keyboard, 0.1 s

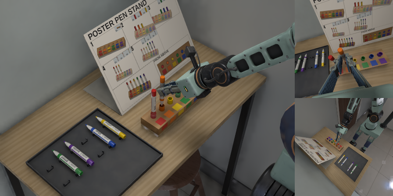R 60 922 934, -53 71 47, 67 0 74, 14. Camera 1067, 0 72 70, 100 0 0

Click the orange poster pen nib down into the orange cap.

> f6 x14
